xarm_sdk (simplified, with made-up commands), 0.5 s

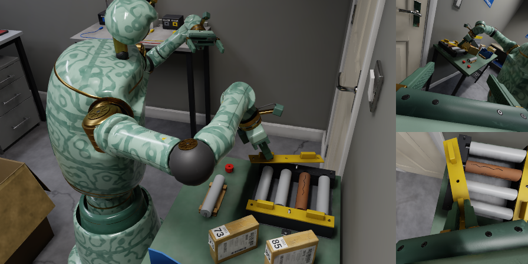R 555 -195 114, 44 1 -90, 8 -100 3, 11. L 409 332 236, 25 -95 -17, -95 -28 17, 110. Base. Camera 358 -1017 760, 0 83 -56, 100 -3 -4
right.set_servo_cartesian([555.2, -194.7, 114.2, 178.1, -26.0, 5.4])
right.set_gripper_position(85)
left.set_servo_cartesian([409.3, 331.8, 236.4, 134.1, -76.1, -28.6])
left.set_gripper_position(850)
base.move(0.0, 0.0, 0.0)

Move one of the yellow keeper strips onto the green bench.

right.set_servo_cartesian([483.0, -249.4, 107.8, 181.8, -27.3, 51.1])
right.set_gripper_position(0)
left.set_servo_cartesian([409.1, 331.5, 236.6, 134.3, -76.1, -28.9])
